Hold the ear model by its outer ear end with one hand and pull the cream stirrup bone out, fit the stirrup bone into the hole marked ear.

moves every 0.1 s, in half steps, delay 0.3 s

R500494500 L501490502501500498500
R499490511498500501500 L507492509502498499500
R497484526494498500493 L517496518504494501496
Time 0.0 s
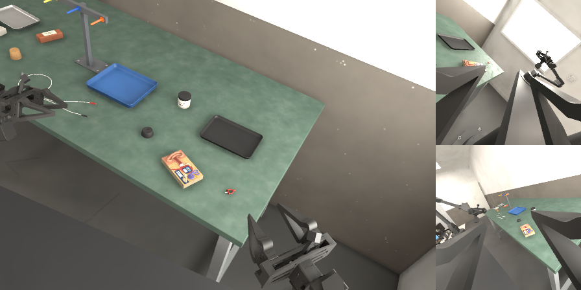C545 R543637342450508587587499550066 L431656412598508484488462408066

R493476550487496499500 L534500534507490502500
R488474576482496497494 L552504552508484506497
R479482603476494494500 L568508566508480508500
R472496624475494492494 L581510575510476512496
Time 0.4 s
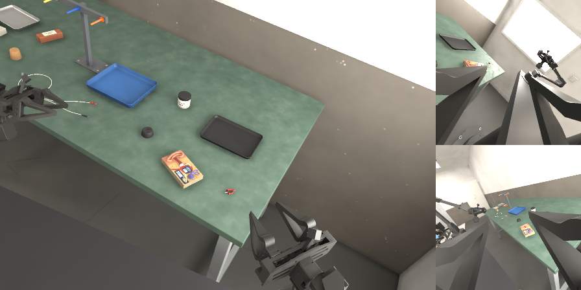C545 R543636344450510586586499550059 L433657414599510486490462408062

R463514637474494489500 L590514579510474514500
R458528640474494489494 L596516577508472514497
R454540635474494489500 L601520572507470517500
R450554628476494488494 L604524567505470517497
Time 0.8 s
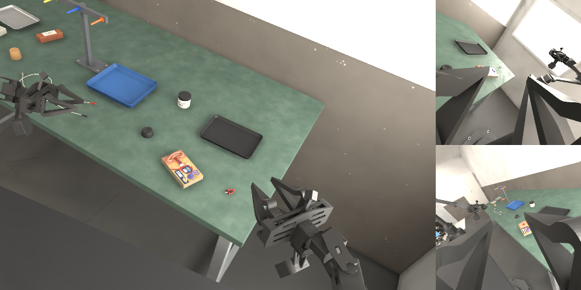C545 R539635361448524582585502553047 L443660425599517498504466406055

R448568618478494487500 L605528558503470520500
R445578609479494485494 L605534550501472520496
R443584601482494486500 L605540535498472523500
R442588597483492484495 L603544521497472526497
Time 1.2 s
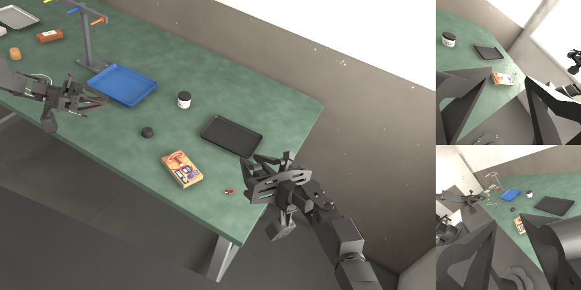C545 R532644380448539576583504555035 L458665436595528514523470407049

R442594589485492483500 L601548503495474526500
R442600582485492483500 L596550488493476529500
R446592567488494487500 L583546477492480525500
R453576548489494491500 L565536474491486521500
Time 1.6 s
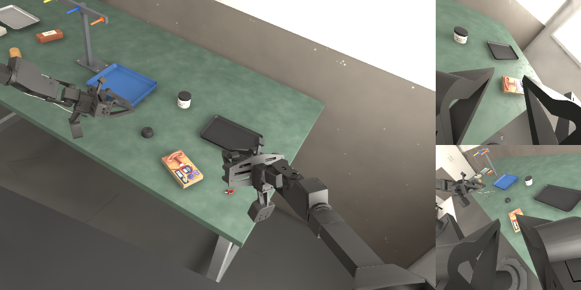C545 R524659395449552569582504558024 L473673441587542528541473413042

R466556536492496494500 L550526472492490517500
R473544528494496493500 L541518476495492512500
R474540528496498493500 L538514479496492509500
R473550528496496493500 L541518474497490511500
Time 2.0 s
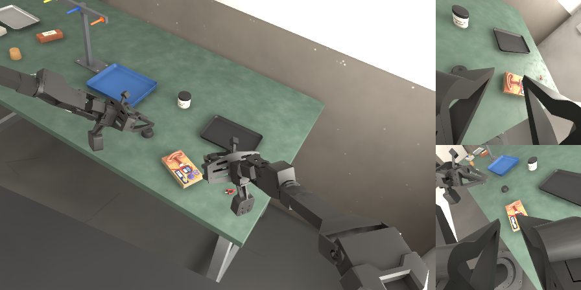C545 R517673403451560563580503560024 L483682437577555533552476418042

R469564531495496491500 L544526465496490516500
R471566529495496491500 L543526461497490518500
R473558524496496493500 L537522461498494515500
R480538518497498497500 L527510472498496509500
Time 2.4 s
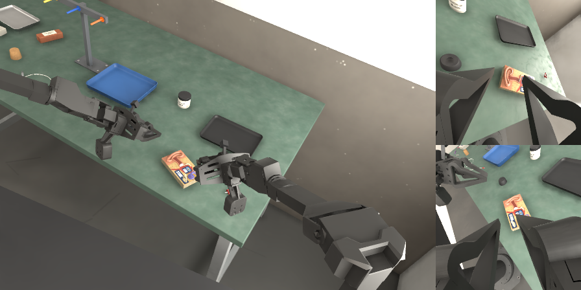C545 R514683406452565559579501562024 L488688433570562535559477423042

L520498482499498502500
hold
hold
hold
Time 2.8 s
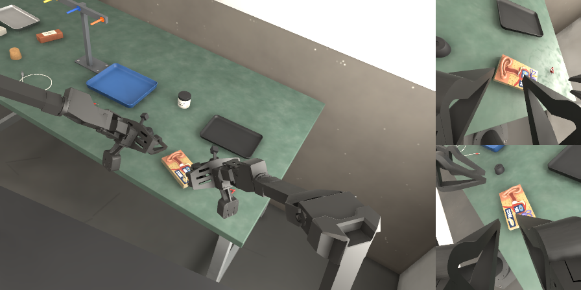C545 R511692408454569556578501563024 L492693428563569535563481425042

R492490510504498501500 L514488506503502495500
R490492509 L518494512505502496500
R487500512504496499500 L523508516505504496500
R483506515506496498500 L527518522505504495500
R482512517505494496500 L529530523505504495500
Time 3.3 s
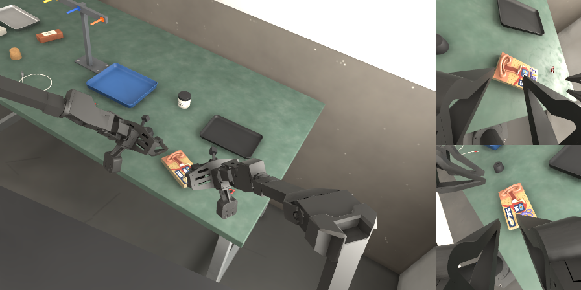C545 R511692408454569556578501563024 L492694428563569535563481425042

R480514518505494496497 L530538525505504495500
R481516520505496496497 L529540521505506495500
R481516520507494496500 L524538518505506495500
R483518519507494496500 L519528516505504495500
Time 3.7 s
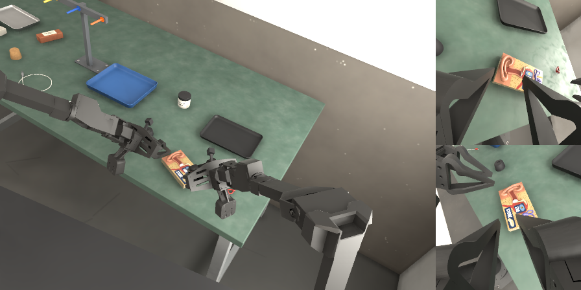C545 R510695409454569555576498565023 L495700431564568536562482423042

R484520517505494496500 L515518510505504495500
R485520514506496498500 L512508507505504496500
R487516514506496498500 L508502506504504499478
R491510511 L504506505502502499500
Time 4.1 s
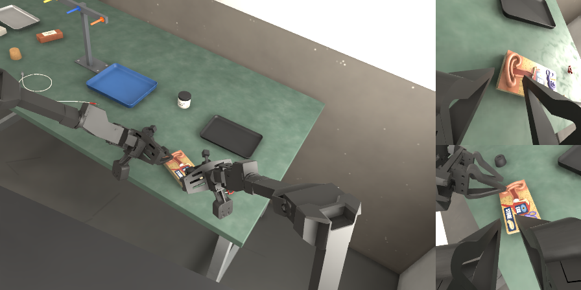C545 R507700411454569555573495568021 L497708433565568535560483422042

R492506510 L496520501501500504500
R492500508502500501500 L488538501500500506500
L481554499497500511500
L476566496495500514500
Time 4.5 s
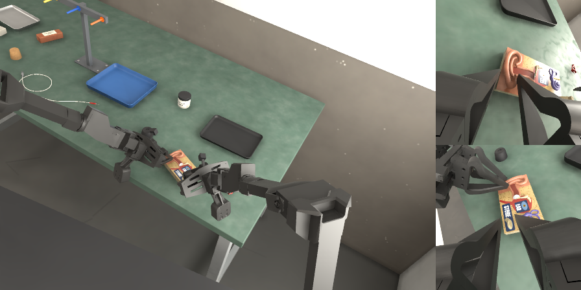C545 R507704411454570555571492570021 L497709433566567535559483421026

L471576493496498516490
L471578493496498516500
hold
hold
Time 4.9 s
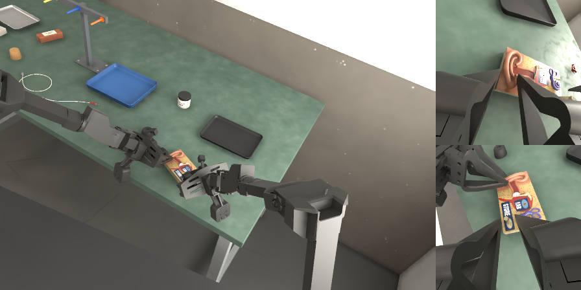C545 R506705411454570555571492570021 L498709433566567535559483421026

hold
hold
R491492511504500501497 L469584492
R485498514505500503495 L467588493495498518500
R482504517 L464590491
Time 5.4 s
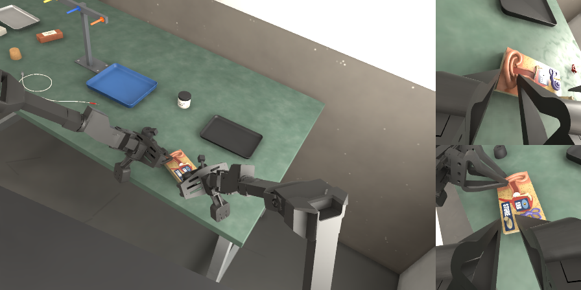C545 R506705411454570555571492570021 L498709433566567535559484421025

R482506517 L464594491
R483500515
R487494512503500503484
hold
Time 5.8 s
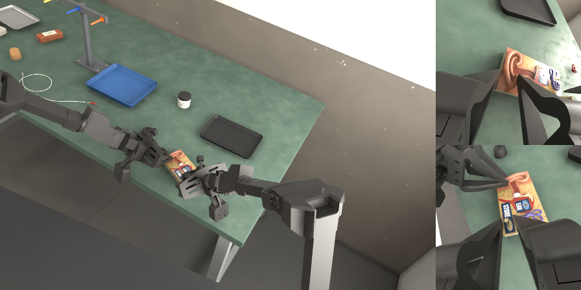C545 R505707413454569555571492570016 L498709433566567535559484421025

hold
hold
R491468513507500504500
R492448517512500505500
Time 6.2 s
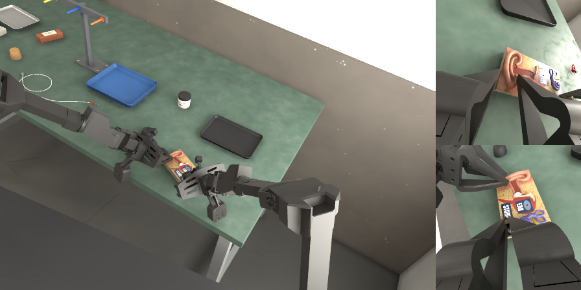C545 R505708413454569556572492569003 L498709433566567535559484421025

R492440517512500507500
R492434517512500507500
R492430517515500508500
R491426519
R491422519
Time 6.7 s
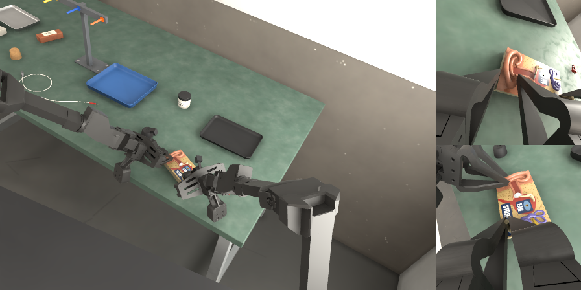C545 R505708413454569556571492570003 L497709433566567535559483421025

R491420519
R491418519
R492418517
R492420517
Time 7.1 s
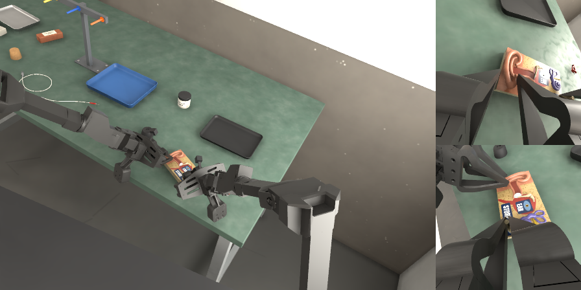C545 R505707413453569556571492569003 L498709433566566535559483421025

R494422514
R493424512514500506500
R494432510
R496442507
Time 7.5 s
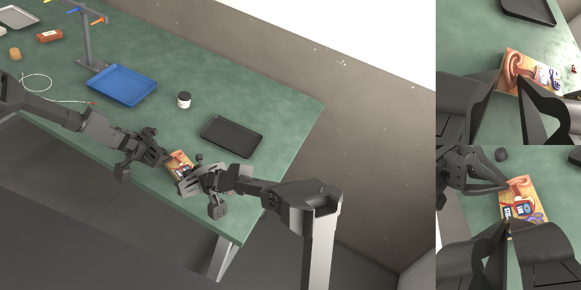C545 R504704413453567557572491569003 L498709433566566535559483421025

hold
hold
hold
R498472517507500502500
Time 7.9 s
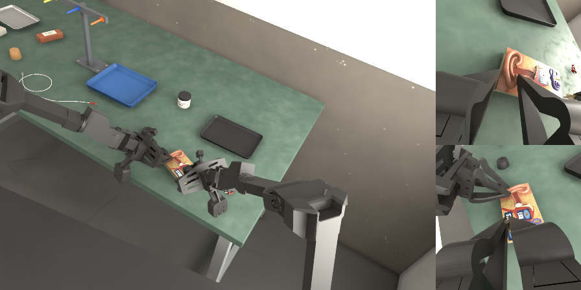C545 R504702414452566558572491569003 L498709433566566535559483421025

R502486529502500501500
R503492543500502500500
R509498554499502498500
R508498552499500496500
R508494545
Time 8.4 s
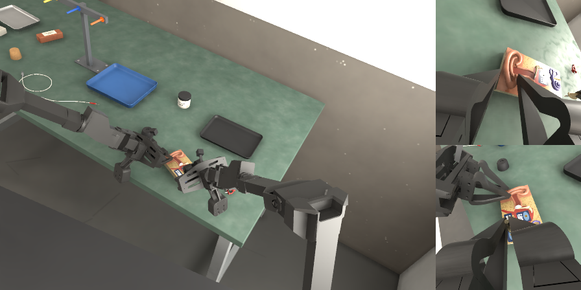C545 R504701416453566558572492569003 L498709433566566535559484421025

R505492532
hold
hold
hold
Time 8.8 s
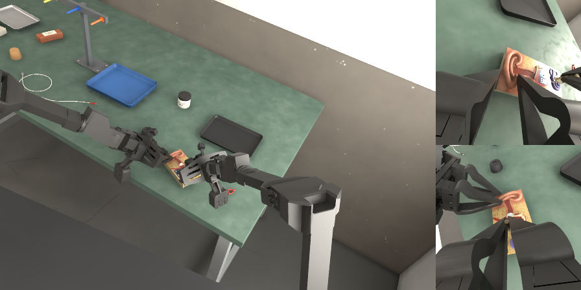C545 R506703422454568557572492569003 L498709433566566535559484421025

R499486511
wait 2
R504492515
R509498518
R510500520
hold
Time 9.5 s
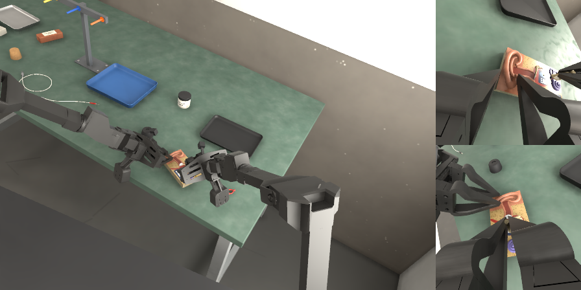C545 R506703422454569556572491569003 L498709433566566535559484421025

hold
hold
hold
R497488511
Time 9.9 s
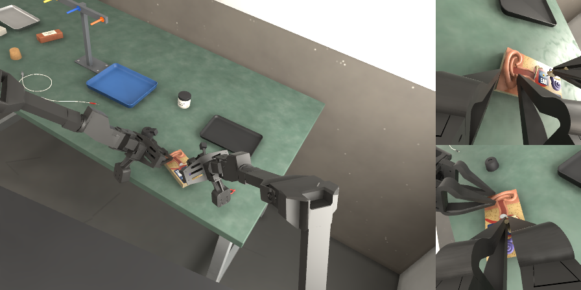C545 R507705423454569556572491569003 L498709433566566535559484421025

R497492511
R497494511
R499494511
R499494511
R499496511
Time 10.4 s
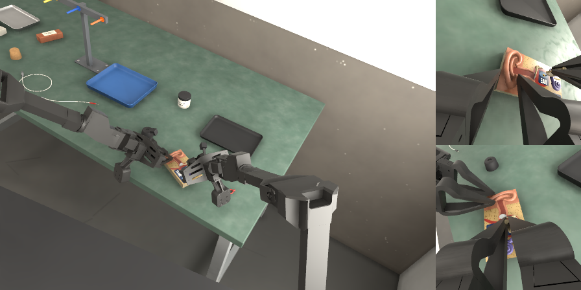C545 R507705424454569556572491569003 L498709433566566535559484421025

hold
hold
R500494508502500499500
hold
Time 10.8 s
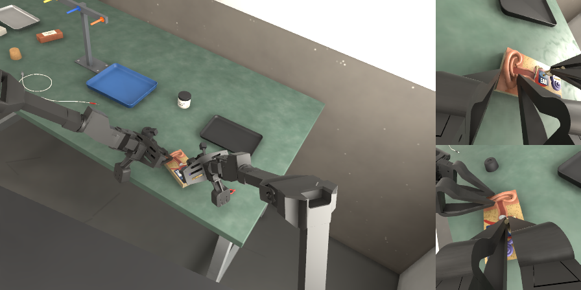C545 R507705424454568557572491569003 L498709433566566535559484421025

hold
R504506499499500498500
R506516490495500497500
R506528486493500496500
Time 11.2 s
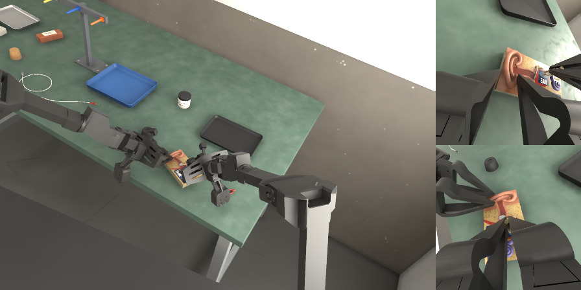C545 R507706424454568557572491569003 L498709433566566535559484421025

R508536483491500496500
R508542483491500496500
R506544484491500496500
R506548486
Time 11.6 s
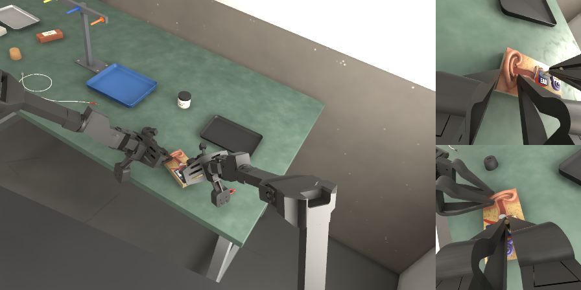C545 R507706424454569556572492569003 L498709433566566535559484421025

R506552486
R507552488
R505550488
R506546490493500496500
R504540493
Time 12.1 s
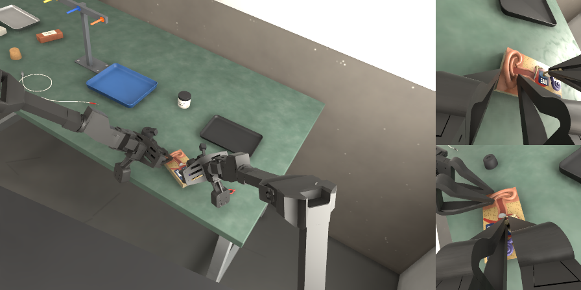C545 R507707424454569556572492569003 L498709433566566535559484421025

R503534495495498497500
R501526498497498497500
R501502502502500499500
R498474507507500502500
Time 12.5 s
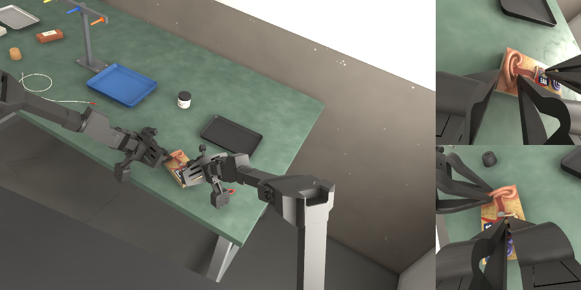C545 R507708424454570555572492569003 L498709433566566535559484421025

R497456511509500504500
R495442514512502505500
R495440514
R495438514
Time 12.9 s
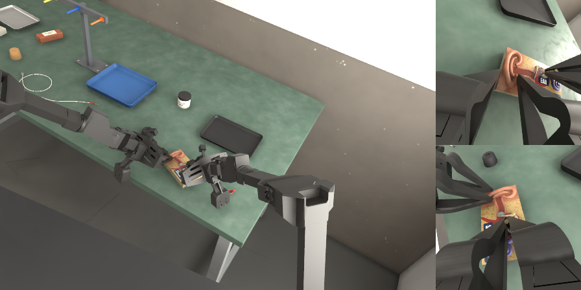C545 R507708424454569556571491569003 L498709433566566535559484421025

hold
hold
R497476505505500503500 L469586492
R499508496500500500500 L473576493496498516500
R500516494498500499500 L479556493497500511500
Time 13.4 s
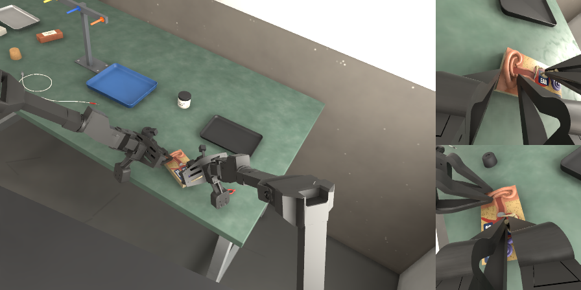C545 R507708424454569556572492569003 L498709433566566535559484421025

R501514496 L486536495498500507500
R498504499498500501500 L494514500501500504500
R497494503502500499511 L499496502502500499512
R497490503 L501484504503502497500
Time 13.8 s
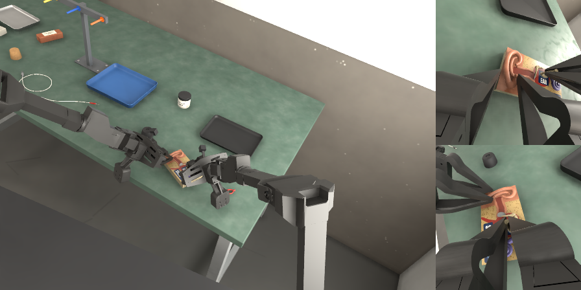C545 R507708424454569556572491569003 L498709433566567535559484421025

R497484505 L505474505
R496476507505500503500 L507466504505502495500
R496466507507500502500 L509454504504500493500
R498446507 L507432502504500491500
